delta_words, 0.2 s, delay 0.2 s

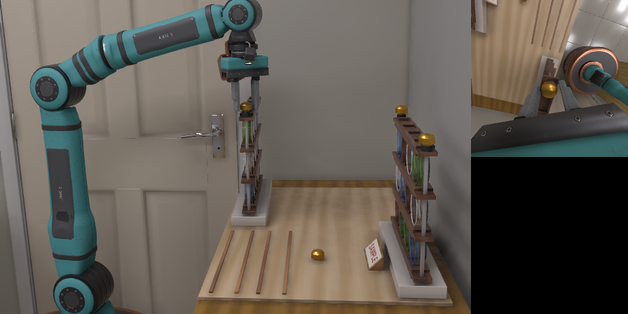R 18 235 1536, 0 100 0, -93 0 -38, 38. Camera 560, -1 23 97, 100 3 0

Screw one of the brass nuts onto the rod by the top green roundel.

R right 0 ccw 30
